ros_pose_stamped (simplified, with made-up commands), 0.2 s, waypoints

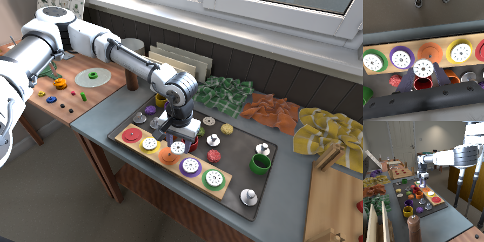R 580 -176 67, 0 0 -100, -8 100 0, 49. Base. Camera 247 -352 568, 62 32 -72, 49 -87 4
pose: {position: {x: 0.5799, y: -0.1762, z: 0.0670}, orientation: {x: -0.042, y: 0.999, z: 0.001, w: 0.001}}
gripper: {position: 0.0488}
base: {forward: 0.0000, left: 0.0000, turn_left: 0.000}

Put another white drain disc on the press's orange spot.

pose: {position: {x: 0.5607, y: -0.1548, z: 0.0575}, orientation: {x: -0.043, y: 0.999, z: 0.003, w: 0.001}}
gripper: {position: 0.0469}
base: {forward: -0.0001, left: 0.0002, turn_left: 0.000}
